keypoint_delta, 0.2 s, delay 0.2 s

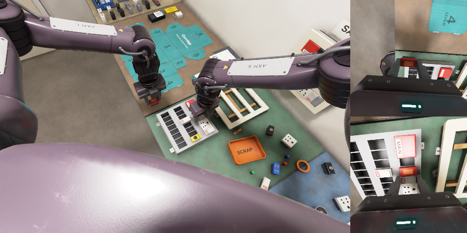R 114 655 336, 0 100 0, 88 -1 47, 44. L -93 604 391, 0 100 1, 89 -1 46, 44. Base. Camera 714, 0 89 46, 100 0 0

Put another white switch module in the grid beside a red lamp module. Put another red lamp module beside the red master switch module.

R501516499508501505490501495 L500500501491500495509500504 B500500500
